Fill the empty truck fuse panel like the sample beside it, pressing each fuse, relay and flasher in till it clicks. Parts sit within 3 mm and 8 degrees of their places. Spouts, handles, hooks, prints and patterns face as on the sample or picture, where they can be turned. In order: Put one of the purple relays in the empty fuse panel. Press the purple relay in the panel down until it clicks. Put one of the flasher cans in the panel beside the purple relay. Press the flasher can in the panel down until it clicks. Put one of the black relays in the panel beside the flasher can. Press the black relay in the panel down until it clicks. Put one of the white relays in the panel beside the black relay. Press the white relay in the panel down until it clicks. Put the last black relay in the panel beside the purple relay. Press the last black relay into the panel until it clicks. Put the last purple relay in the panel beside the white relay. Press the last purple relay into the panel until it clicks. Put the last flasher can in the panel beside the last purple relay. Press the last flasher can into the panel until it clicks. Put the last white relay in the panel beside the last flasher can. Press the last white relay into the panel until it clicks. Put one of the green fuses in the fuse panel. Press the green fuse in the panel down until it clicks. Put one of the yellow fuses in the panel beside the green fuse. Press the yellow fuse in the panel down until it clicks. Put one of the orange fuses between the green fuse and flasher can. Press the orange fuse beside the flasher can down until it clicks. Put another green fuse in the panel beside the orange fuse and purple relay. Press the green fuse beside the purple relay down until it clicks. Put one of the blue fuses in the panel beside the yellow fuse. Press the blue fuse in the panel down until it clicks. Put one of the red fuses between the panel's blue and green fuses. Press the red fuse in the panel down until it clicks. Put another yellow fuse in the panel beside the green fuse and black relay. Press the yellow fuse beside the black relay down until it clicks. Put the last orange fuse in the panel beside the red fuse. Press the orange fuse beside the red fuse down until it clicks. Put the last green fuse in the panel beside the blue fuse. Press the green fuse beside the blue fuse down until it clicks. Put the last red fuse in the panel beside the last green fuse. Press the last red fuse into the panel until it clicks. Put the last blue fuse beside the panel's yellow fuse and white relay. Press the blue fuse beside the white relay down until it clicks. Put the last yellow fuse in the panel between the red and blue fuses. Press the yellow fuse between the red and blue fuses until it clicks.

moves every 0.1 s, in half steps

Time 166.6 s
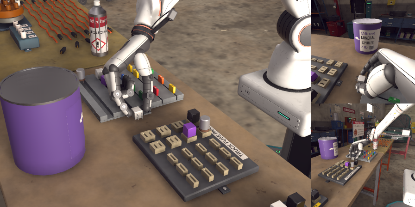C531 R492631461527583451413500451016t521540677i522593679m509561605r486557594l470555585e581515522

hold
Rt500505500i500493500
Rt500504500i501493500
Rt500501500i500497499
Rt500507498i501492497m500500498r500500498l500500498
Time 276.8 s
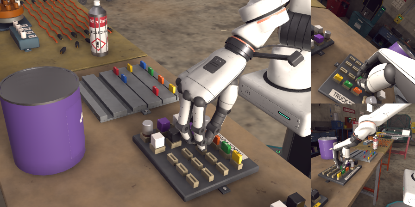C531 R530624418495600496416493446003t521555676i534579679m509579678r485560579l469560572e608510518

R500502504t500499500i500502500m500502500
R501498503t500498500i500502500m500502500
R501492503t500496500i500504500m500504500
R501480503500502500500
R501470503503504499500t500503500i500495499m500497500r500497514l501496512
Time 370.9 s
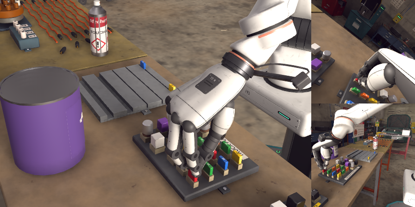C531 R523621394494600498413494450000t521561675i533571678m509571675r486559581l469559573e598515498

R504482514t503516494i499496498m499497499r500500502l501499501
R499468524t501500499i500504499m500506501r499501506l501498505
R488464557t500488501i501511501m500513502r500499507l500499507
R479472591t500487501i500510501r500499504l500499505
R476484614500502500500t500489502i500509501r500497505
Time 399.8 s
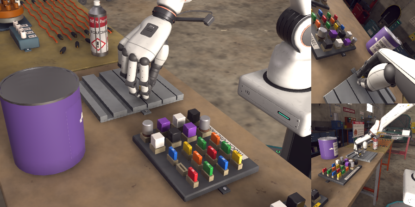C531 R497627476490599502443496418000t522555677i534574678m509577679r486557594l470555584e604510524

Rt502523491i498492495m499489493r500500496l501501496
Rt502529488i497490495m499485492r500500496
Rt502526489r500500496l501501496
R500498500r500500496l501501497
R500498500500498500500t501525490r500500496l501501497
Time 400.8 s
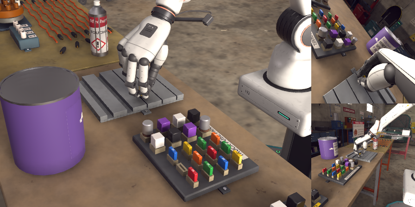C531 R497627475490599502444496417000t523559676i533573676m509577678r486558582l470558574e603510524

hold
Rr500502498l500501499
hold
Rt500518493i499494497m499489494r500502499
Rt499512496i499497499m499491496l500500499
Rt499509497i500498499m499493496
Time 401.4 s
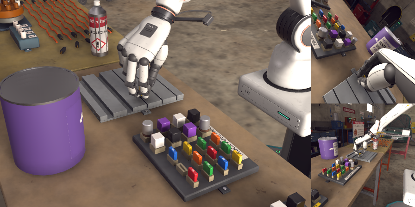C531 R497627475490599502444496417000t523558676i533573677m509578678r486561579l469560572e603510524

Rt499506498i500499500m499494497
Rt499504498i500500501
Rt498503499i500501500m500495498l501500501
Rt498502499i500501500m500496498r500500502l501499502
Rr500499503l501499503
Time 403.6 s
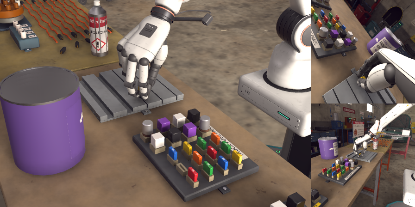C531 R497627475490599502446496416001t522555676i533576677m509579677r486561580l469559573e603510524

hold
Rm500500501
hold
R504498502t499498500i500502500m500502500
Rt499497501m500502500
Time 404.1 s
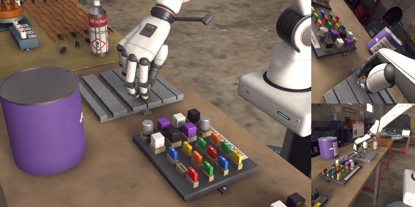C531 R497627475490599502446496416002t522555676i533576677m509580678r486561580l469559573e603510524

Ri500502500
Ri500502501r500497504l500500503
Ri500503501r500496505l501497507
Rt500499500r500498509l501498504
Rr500499507l501498506
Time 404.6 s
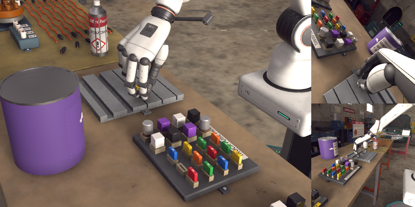C531 R497627476490599502446496416007t522552677i533580678m509581678r486557586l469557578e603510524

Rr500500506l501499506
Rl501499505
Ri500501500r500500503
Rt500496500i500505500m500504500
Rl500500501
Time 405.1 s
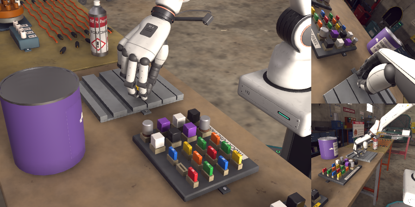C531 R497627476490599502446496416010t521551677i533582678m509582678r486557594l470556584e603510524

R499496502
R499494502
R502488501
R502484501
R502480501
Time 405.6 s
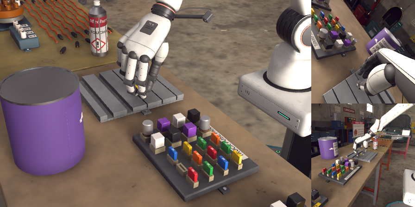C531 R497625476490599502446496416016t521548677i533585678m509585678r486557594l470556585e604510524

R502474501
R499470502499506497500
R497470505497516496500
R494474511498526495500
R491478518498532495500
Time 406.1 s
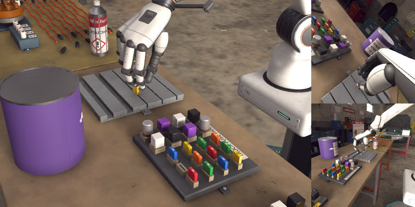C531 R496618477493600501437496423016t521548677i533585678m509585678r486557594l470556585e609509525

R484482521498536495500
R481488524498538495500
R482492522498536495500
R484494517498530495500
R492496511499520497500
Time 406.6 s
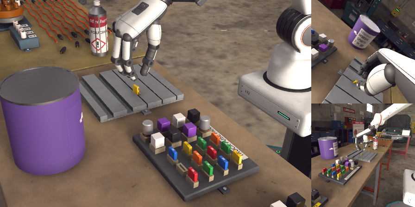C531 R492615482499600500415499447016t521548677i533585678m509585678r486557594l470556585e610509526

R497498505
R502498501502502501500
hold
R500500500
Rt500498501i501503501m500499499
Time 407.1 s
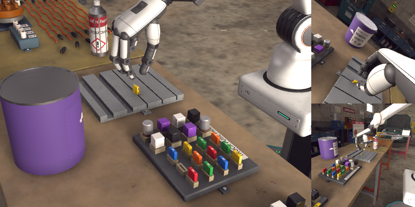C531 R492615483499600501413500451016t521548677i533585678m509585678r486557594l470556585e611509526

Rt499485503i499518504m499491492
Rt499463504i498540504m498475465
Rt501453500i491546499m499479444
Rt501455495i492540494m501491444
Rt501472494i492523494m502500469
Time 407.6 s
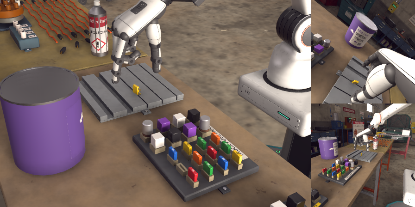C531 R491615483499600501413500451080t521498679i526638680m508560619r486557594l470556585e610509526

Ri495511497
Rm500501495
Rm500501497
hold
hold
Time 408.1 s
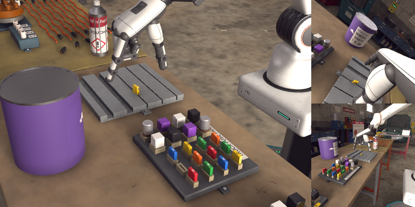C531 R491615483499600501413500451099t522484675i521646677m509562606r486557594l470556585e610509526

R501500503496498498500t500509502i500496501
R501500503492498494500t500515502i500490501
R500500504487496491500t500516501i500489500
R497498505482496491500t500511500i500491499
R496500507479494489500t500510500i500491500
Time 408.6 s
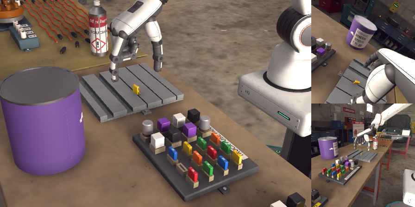C531 R492615483506599490414500448072t522503677i521631678m509562606r486557594l470556585e607509525

R495502509476494485500t500512500i500488500
R494502508475494482500t500512500i500488500
R494502508475494482500t500510500i500490500
R493504510474492484500t500509500i500488500
R494504511474492484500t500509500i500488500
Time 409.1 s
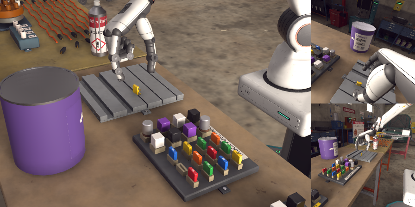C531 R491616484522592469418500442045t522520677i521612678m509562606r486557594l470556585e595511526

R495506509475494482500t500509500i500488500
R494508508476494481500t500509500i500488500
R494510508476494481500t500510500i500487500
R494512506476494481500t500510500i500487500
R498512504479494484500t499511500i500489500
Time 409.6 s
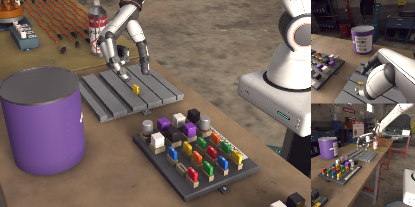C531 R490617484539578451422500438020t522535677i522592679m509562606r486557594l470556585e578517530

R498512504482494486500t499511500
R501514503t500502499i500495499
R502518501496500495500t501510497i502487496m500500497r500501497l500500498
R503510499t500504500i500499500m500501500r499500500l501500500
R502504501500500500500t500502501i499504501m500500501r500500501
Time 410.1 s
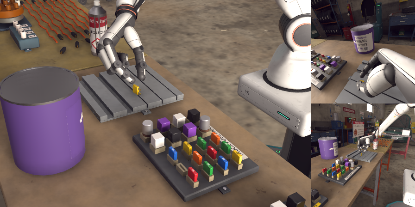C531 R490621484545572447423500436004t522547676i523583677m509562605r486557593l470556584e570521532

Rt500497501i499506501l500500501
Rt500501500i500502500
Rt500501500
R500506500
R497516501500502500500
R500520500
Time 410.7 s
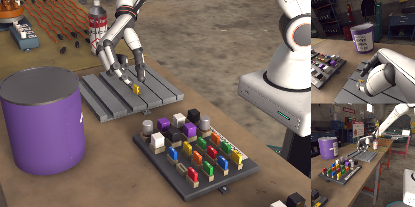C531 R489622485544572447423500436006t522546677i523586678m509562606r486557594l470556585e570521532

R502520501
R502516501
R500512500
R500508500
R502504501
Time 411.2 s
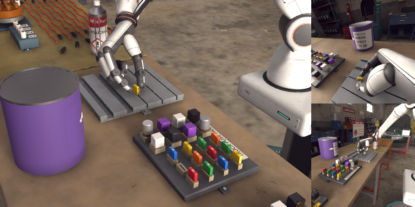C531 R489627485544572447423501437006t522546677i523586678m509562606r486557594l470556585e567523532

hold
hold
hold
Rt500505500i500497501
hold
Rt500505500i500496500
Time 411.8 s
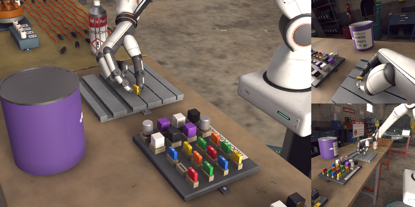C531 R489627485544572447423500437002t522550677i523584679m509562606r486557594l470556585e567522532

Rt500504500i501494500
Rt500504500i501494500
Rt499504500i500494500
Rt500502499i500497499
Rt500507498i501492497m500500497r500500498l501500498
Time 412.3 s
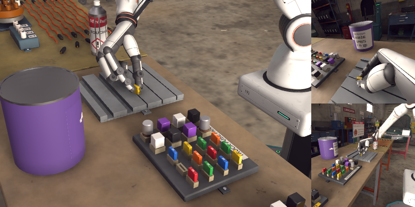C531 R489627485544572447423500437000t521553677i523578679m509562606r486557594l470556585e567522533

Rt501512496i502488495m500499495r500500496l501500496
Rt501514495i502487495r500500496
Rt501515495i502486495m500500495r500500496l501501496
Rm500500495r500500496l501501496
Rt501513496m500500496r500500496
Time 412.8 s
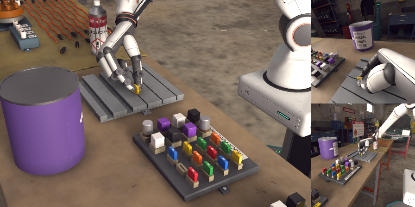C531 R489627485544573447423500437000t521554676i523577678m509561598r486557588l470557579e567522533

Rm500500496r499501496l500501497
Rm500500496r499501496l500501497
Rm500500496r500501496l500501497
R503494499m500500496r500501497l500501497
R503488499
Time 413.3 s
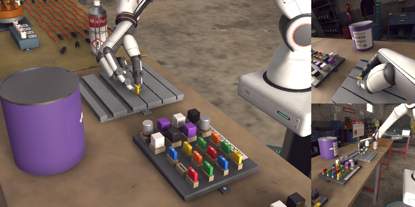C531 R489627485544572447423501437000t521554676i523577678m509562592r486558582l470558574e568522532

R502482501m500501497r499502498l500501498
R502478501
R500476500m500502498r499502499
R500478500
R502478501
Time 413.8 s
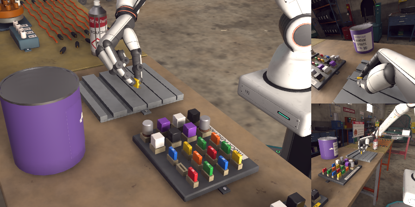C531 R489622485544573447423500437000t521554676i523577678m509564589r485560580l469559572e570521532

R503484499
R503492499
hold
hold
R502488501
R502476501
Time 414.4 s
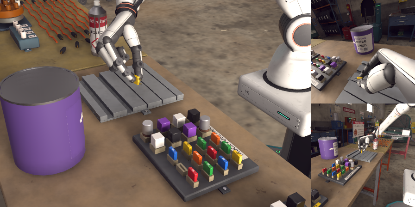C531 R489619485544572447423501437000t521554676i523577678m509564589r485560580l469559572e571520532

R503464499503500504500
R504462497508500506500t502514495r500501499
R507466490513502514500
R511474483519504519500
R515478472525504522500
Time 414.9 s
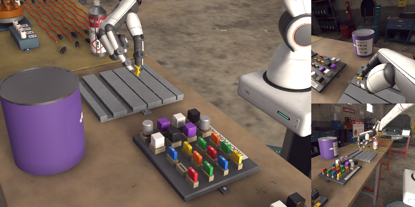C531 R490611483536581454422499438000t522554676i523577678m509564589r486561579l469559572e582515529

R517480464525506522500
R522482453525506522500
R526484446525506522500
R528486434525504522500
R530488426525504522500
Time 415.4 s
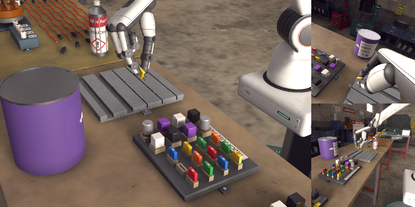C531 R495608471517595473419498441000t522554676i523577678m509564589r486561579l469559572e603510525

R534490418525504522500
R534492418523504521500
R530494421518504516500
R528496429516504513500
R527496431514504512500
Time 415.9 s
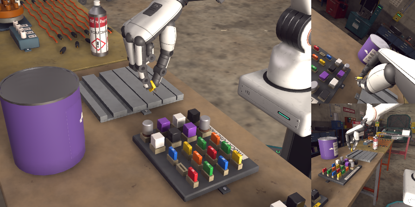C531 R502607451499600494418496443000t522554676i523577678m509564589r486561579l469559572e612509525

R526496433511504513500
R525498432511502513500
R528500429514502512500
R527502431514504512500
R527502428518504514500
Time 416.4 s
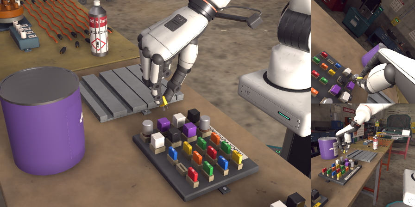C531 R509607432488599507417494445000t522554676i523577678m509564589r486561579l469559572e609509521

R529502420520504517500
R530504417522504518500
R531508419524504519500
R528510426526504520500
R525510436526504520500
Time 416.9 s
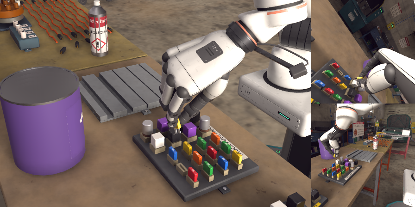C531 R516608411472591529416491447000t522554676i523577678m509564589r486561579l469559572e602513502

R522512446526504518500
R518516457526506518500
R512518468526506518500
R509520478526504518500
R507524486524504515500
